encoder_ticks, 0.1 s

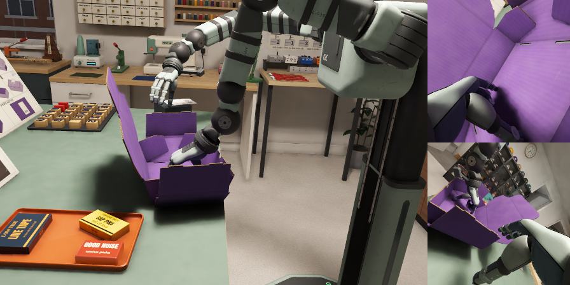R joints 97 43 60 82 9 -33 -105, 572 -118 150, 14 32 -94, 22 91 35, 81, tips 12 -11 103, 18 88 105, 3 89 105, -11 90 102. L joints 112 -8 9 107 12 32 11, 504 127 11, 2 -1 -100, -100 2 -2, 61, tips 13 13 102, 13 -86 104, 5 -37 63, -8 -34 56. Torso joints 798. Base. Camera 472 964 442, -5 -93 -36, -100 3 5
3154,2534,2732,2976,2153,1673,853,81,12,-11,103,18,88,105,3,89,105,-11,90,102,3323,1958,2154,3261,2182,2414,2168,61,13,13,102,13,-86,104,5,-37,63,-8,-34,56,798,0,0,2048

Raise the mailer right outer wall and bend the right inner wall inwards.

3138,2632,2766,3122,2169,1843,911,80,12,-11,103,18,89,104,3,90,106,-10,90,102,3301,1954,2153,3249,2184,2417,2170,46,17,4,104,14,-74,107,5,-37,63,-8,-33,56,797,0,0,2048
